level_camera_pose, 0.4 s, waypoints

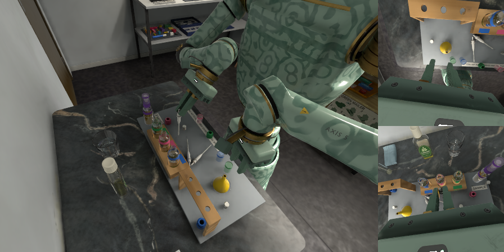R -1 414 445, -53 79 -32, -53 -1 85, 11. L 153 420 259, 0 100 0, -33 0 94, 30. Base. Camera 607, 4 74 67, 100 -6 0
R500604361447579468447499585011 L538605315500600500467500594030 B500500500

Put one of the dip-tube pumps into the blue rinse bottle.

R497590342447578468447500585008
